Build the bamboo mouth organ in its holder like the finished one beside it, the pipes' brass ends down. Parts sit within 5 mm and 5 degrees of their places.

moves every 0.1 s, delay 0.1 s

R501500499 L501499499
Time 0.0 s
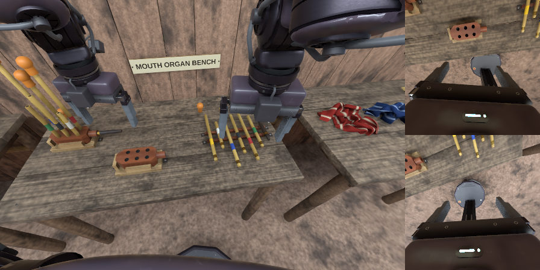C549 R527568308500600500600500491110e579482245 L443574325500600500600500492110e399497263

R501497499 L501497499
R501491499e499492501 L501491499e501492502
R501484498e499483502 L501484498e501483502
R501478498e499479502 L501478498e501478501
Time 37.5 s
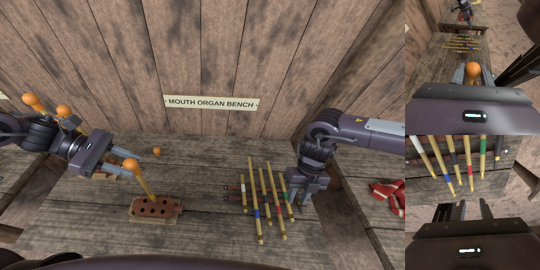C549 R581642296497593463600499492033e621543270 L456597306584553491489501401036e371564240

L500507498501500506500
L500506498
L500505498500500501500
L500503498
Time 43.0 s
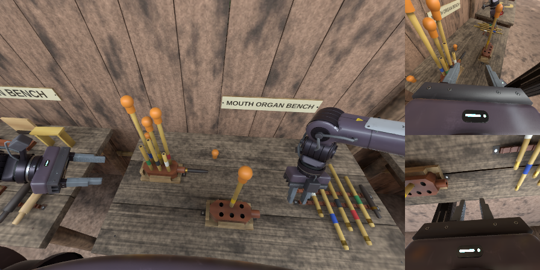C549 R581642297497593463600500492033e620543270 L430603307585547522526499403060e378578217

L499508507499495500500
L498515513498490501500
L497521519496486502500
L496525524495484502500
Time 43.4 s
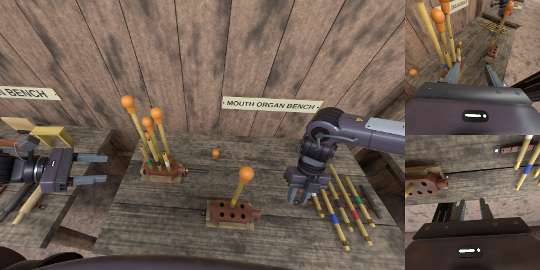C549 R581641296498593463600499492033e621543270 L429608312582549530536496407060e379579216

L494527526495483502500
L494526529495483502500
L495525531495483503500
L496524534496483504500
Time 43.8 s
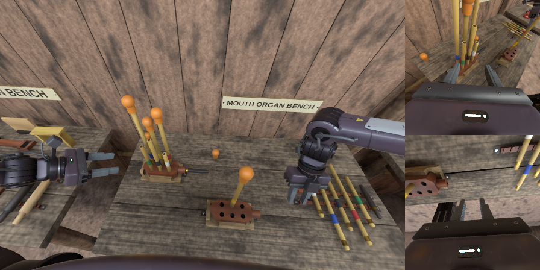C549 R581641297498593463600499492033e621543270 L427620325571554545558491419060e380583217

L497523537495483504500e494500521
L497522539495483504500e491496527
L497522540495483505500e491496531
L497523540495483505500
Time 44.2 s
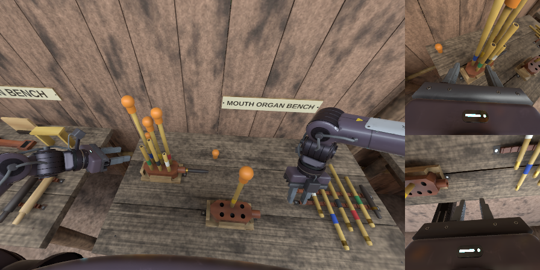C549 R581641296498593463600499492033e621543270 L426631342555561557577489437060e378583226

L497522540495483505500
L496523539495484505500
L496524539495484505500e512522539
L497525539495484505500
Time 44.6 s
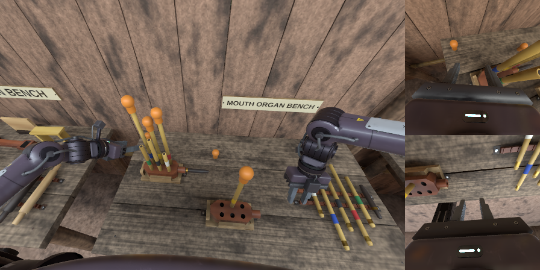C549 R581641296498593463600499492033e621543269 L424642359535570562591490459060e377583242

L500526540495485505500
L500527541495485505500
L501528541495484505500
L501527539495485505500
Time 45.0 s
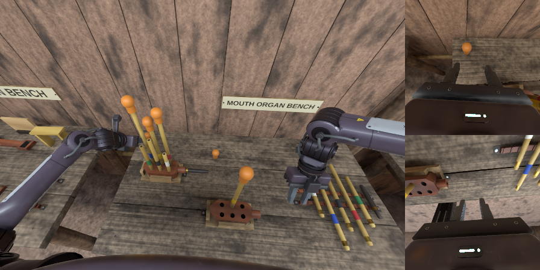C549 R581641296498593463600499492033e621543269 L424654378516576563598494482060e388597259

L501525536495487504500
L500518527497490503500
L500510516498493502500
L500504506
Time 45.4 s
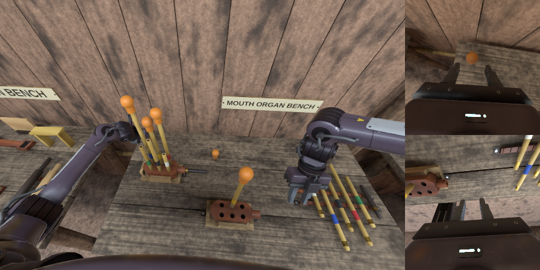C549 R581641296497593462600500492033e621543268 L424664391501581559600499500060e401603274

hold
hold
hold
L499504503
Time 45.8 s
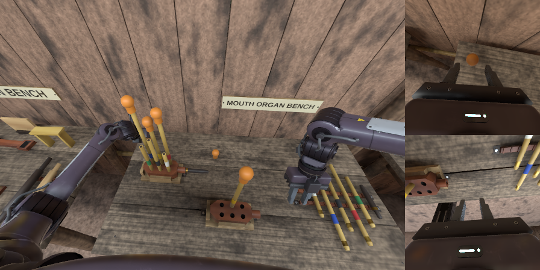C549 R581641296497593463600500492033e621543269 L424665393499581558600500502060e404603276

L499509507501500501500
L500513512
L499517514
L500518514
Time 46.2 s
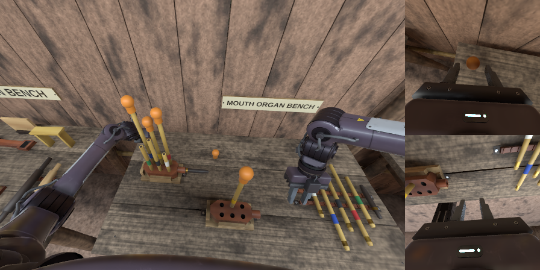C549 R581641296497593463600499492033e621543269 L424670397499581559600500502060e406603279

L500516511
L499511508
L499507504
L500502501
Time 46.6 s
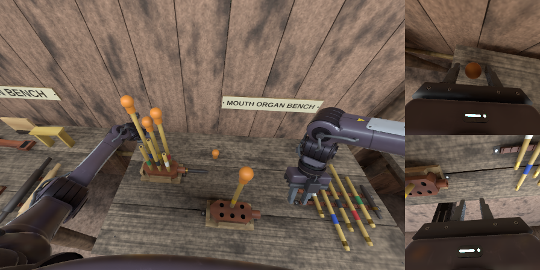C549 R581641296497593463600500492033e621543268 L423677402499581559600500502060e412603285

hold
hold
L500499498500499500460
L500499498500499500460
L500499499500500500460
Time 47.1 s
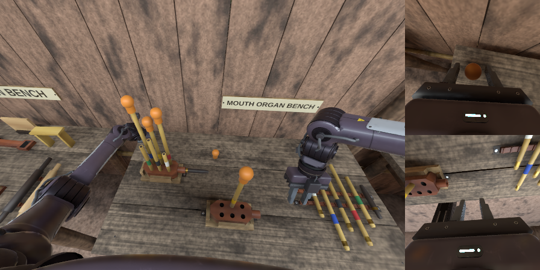C549 R581641296497593463600500492033e621543268 L423677402498581559600500502060e413603286

hold
L500499499500500500460
L500499498500500500462
hold
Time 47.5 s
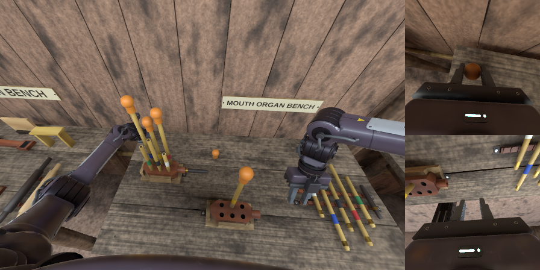C549 R581641296497593463600500492033e621543268 L423677402498581559600501502037e414603286

hold
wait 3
L500493499
L500486498
L500477493501501499500
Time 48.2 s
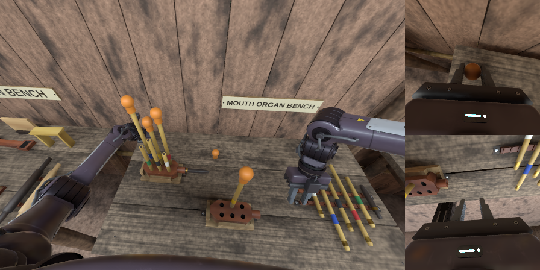C549 R581641296497593463600500492033e621543268 L423676402498581559600501502036e413603286

L501472485502503497500
L502471472504506495500
L504474459505509493500e465499461
L505475453506511492500
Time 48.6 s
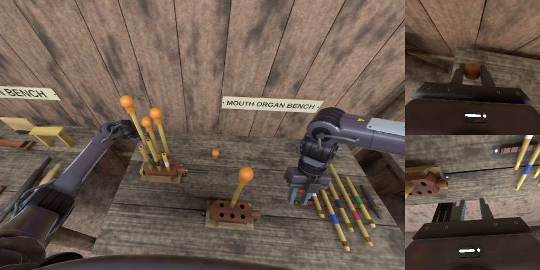C549 R581641296497593462600500492033e621543268 L424665395504579561600497498036e404603276

L505475451506512492500
L505474451506512493500
L504473451506512495500
L504473452505512497500
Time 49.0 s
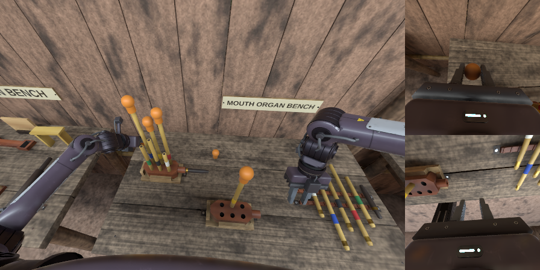C549 R581641296497593463600499492033e621543269 L426654375523572566597487481036e388598256

L504473454505513499500
L504472455505513501500e485474464
L504471455504513502500e499494459
L503471456504513503500e505501460
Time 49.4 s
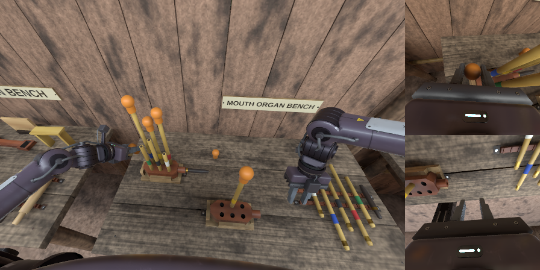C549 R581641296497593463600499492033e621543269 L427642355536566566592488462036e377585239

L503471458504514503500e504496465
L505472461503515503500e503494473
L506474465502516503500
L508475469501517503500
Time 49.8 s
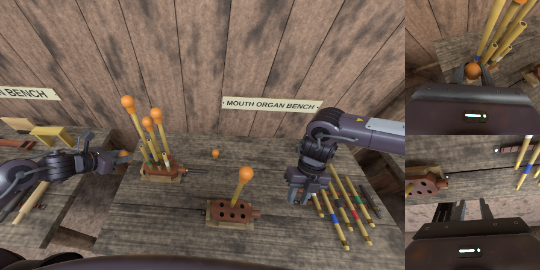C549 R581641296497593463600500492033e621543270 L429630337546565560582495443036e379584223

L510476472501518502500
L512477474500518501500
L513477476500518501500
L513477477500519502500
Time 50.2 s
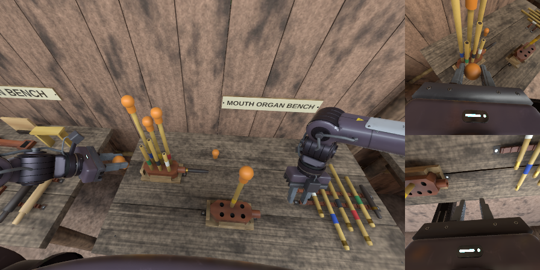C549 R581641297497593463600499492033e621543270 L433620325558566547564498423036e379581219

L513477477500519502500
L513478478499519501500e490483514
L512479479499518501500e490481514
L509484483500513501500e493486513
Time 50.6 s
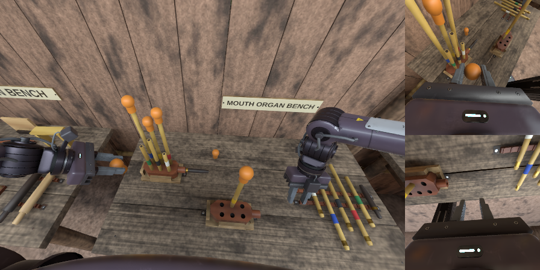C549 R581641296497593463600499492033e621543270 L439610315567568529540500408036e376576223

L506489489500508501500
L503494494500505500500
L501498497
hold
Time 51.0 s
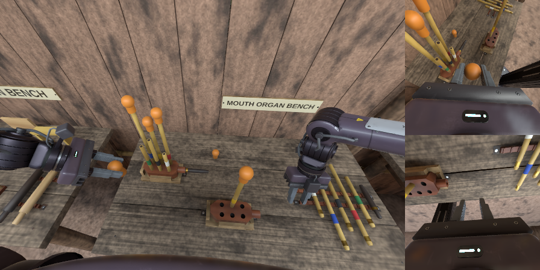C549 R581641296497593463600499492033e621543269 L442605310569570519526500403036e374572227

hold
B500499500
B499494500
B498484500
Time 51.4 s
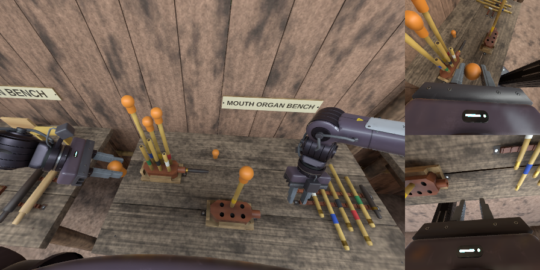C549 R581641296498593463600499492033e621543269 L442605310570569518526500403036e374572227

B496472500
B495461500
B493451501
B493444501
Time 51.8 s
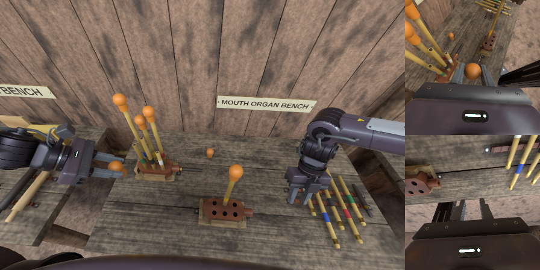C549 R582641296498593462600499492033e623543269 L443606310570569518526499403036e376572226

R501500499 B492441501
B492442500
B492445500
B494451501
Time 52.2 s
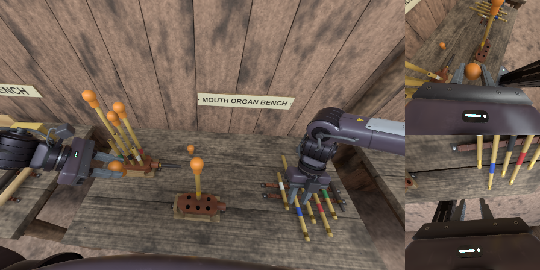C549 R581642296497593463600500492033e620543269 L442605310570569518526500403036e373572227

B495459501
B496469500
B497481500
hold
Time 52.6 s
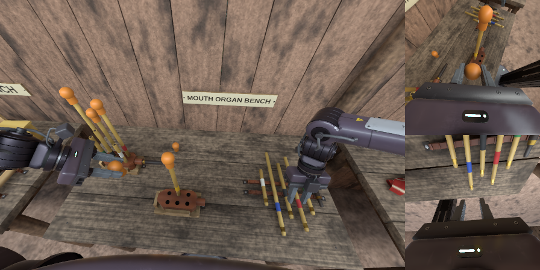C549 R580642297497593463600500492033e619543270 L441605310569570519526500403036e372572227

hold
hold
hold
hold
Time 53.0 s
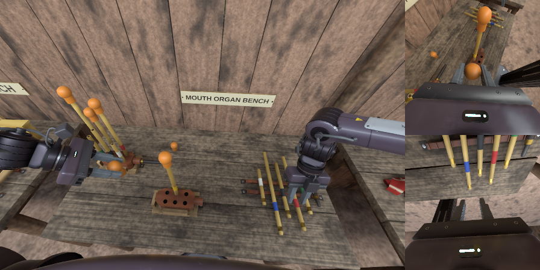C549 R581641297498593463600499492033e621543270 L442606310570569518526499403036e374572227

hold
hold
hold
hold
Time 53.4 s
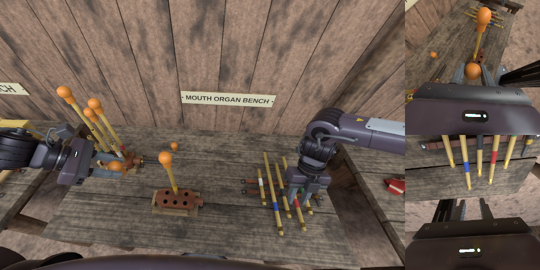C549 R581642296497593463600500492033e620543270 L442605310570569518526500403036e373572227

hold
R507508501
R515517504
R523527506
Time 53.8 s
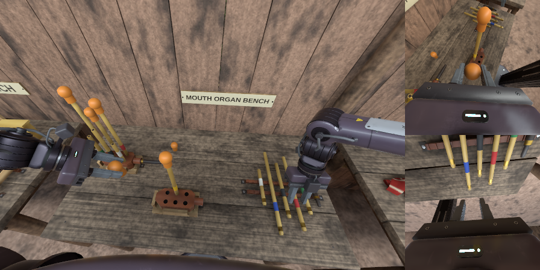C549 R582643297498593463600499492033e621544270 L442605310570569518526500403036e374572227

R529534508
R531538509
R530536509
R524529508501501500500e494510511
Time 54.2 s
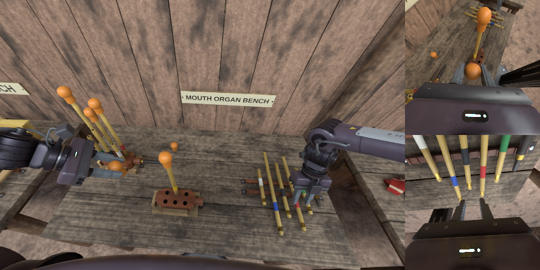C549 R593657301497592462600500492033e620549272 L442605310570569519526500403036e374572227

R517520505
R509509502
hold
hold
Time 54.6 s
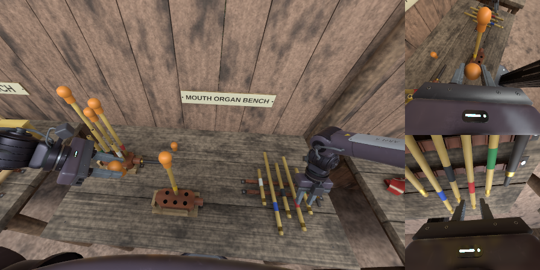C549 R602666303497593463600500491033e618553275 L442605310570569518526500403036e374572226

hold
hold
hold
R499500499
hold
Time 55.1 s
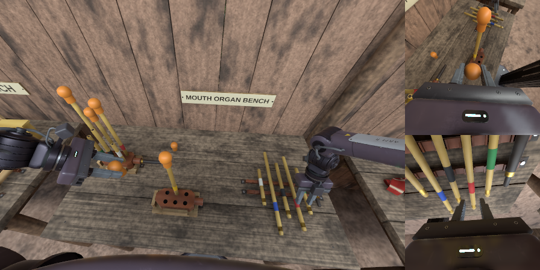C549 R601666303497593463600500491033e618553275 L442605310570569518526500403036e374572227

hold
hold
R500508500
R500517500e496516504
R500524499
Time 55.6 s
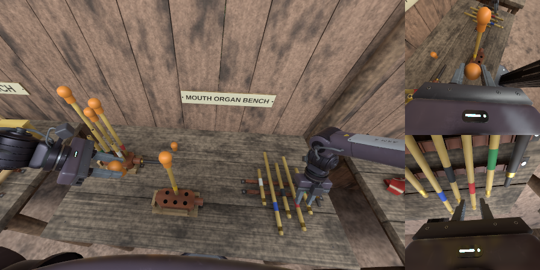C549 R601668303497593463600500491033e617553276 L442605310570569518526500403036e374572227

R501526498
R501521499e494517505
R500514499e496515503
R500507499e498509500
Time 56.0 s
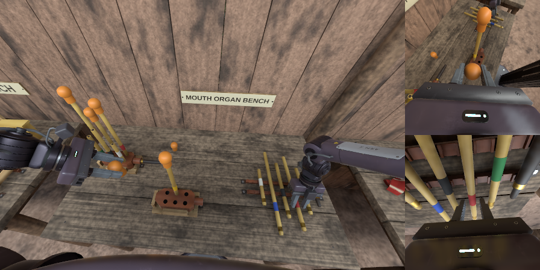C549 R601678303497593463600500491033e615562277 L442605310570569518526500403036e374572226

Re499503500
hold
R500499499500500500467
hold
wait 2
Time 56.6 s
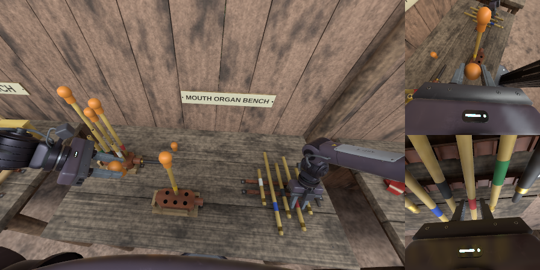C549 R601680303497593463600500491033e615564277 L442605310570569518526500403036e374572226

hold
hold
hold
hold
hold
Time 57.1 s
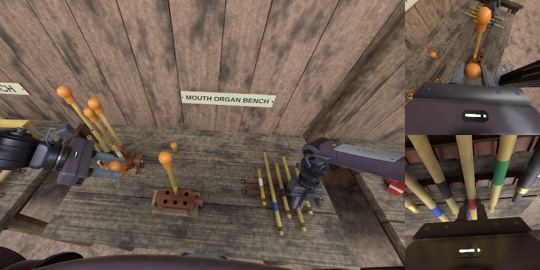C549 R601680303497593463600500491015e615564277 L442605310570569518526500403036e374572227

hold
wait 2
R500494499
R500487499
R497480500502499501500
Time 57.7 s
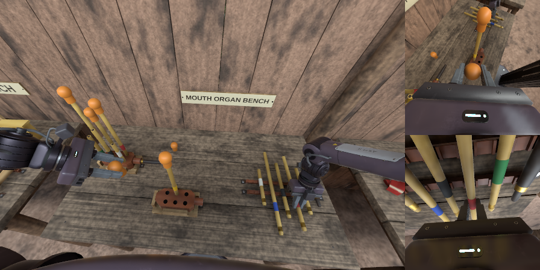C549 R601679303497593463600500491014e615563277 L442605310570569518526500403036e374572226

R493476500504498502500
R484478501508496503500
R476483503512494504500
R471487503515493505500
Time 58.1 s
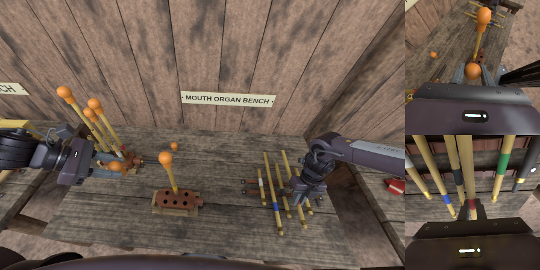C549 R596670304495596471600504496014e620558271 L442605310570569518526500403036e374572226

R469487504516493506500
R468487504516493506500e510494481
R466488505516493506500
R463489505515493506500
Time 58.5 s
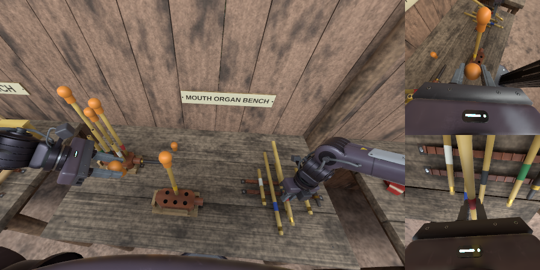C549 R582664307490599494599511509014e626555261 L442605310570569518526500403036e374572227

R461489505515493506500
R459489505516493506500
R457489505516493507500
R454489505516492507500e499503501
